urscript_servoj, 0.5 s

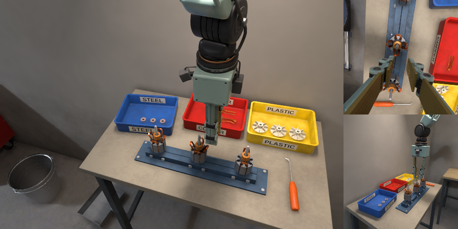R joints 32 40 104 -1 35 -103, 684 -418 167, 2 -3 -100, 95 -30 3, 33. Torso joints 210. Base. Camera 212 -343 701, 72 6 -69, 3 -100 -6
servoj([0.5624, 0.6984, 1.8087, -0.0223, 0.6052, -1.8059])
rq_move(207)
set_torso([0.210])
set_base([0.000, 0.000, 0.0000])

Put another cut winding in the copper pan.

servoj([0.5724, 0.7527, 1.8402, 0.0046, 0.5454, -1.8377])
set_base([0.000, 0.000, 0.0001])
